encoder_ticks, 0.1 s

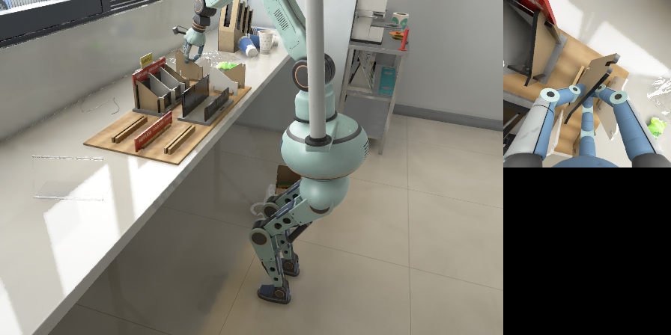R joints 23 25 88 17 41 56, 568 -206 988, 34 0 -94, 1 -100 0, 0, tips 0 -10 146, 4 4 145, -6 4 145. Torso joints 242. Base. Camera -254 1450 1544, 25 -82 -52, -95 -32 5
2310,2338,3045,2244,2513,2685,0,0,-10,146,4,4,145,-6,4,145,242,0,0,2048

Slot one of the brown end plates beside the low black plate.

2314,2287,3028,2225,2581,2707,36,0,18,126,-26,-15,114,26,-15,114,242,0,0,2048
